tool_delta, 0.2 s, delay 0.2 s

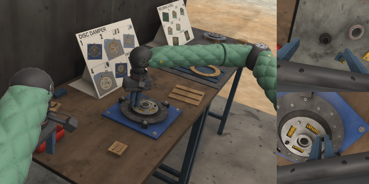R 64 652 1075, 0 100 0, -94 0 -35, 9. L -182 532 550, 0 100 0, -32 0 -95, 110. Camera 707, 6 48 87, 99 -12 0

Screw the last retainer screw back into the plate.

R500500500500500605492 L500500500500500500500
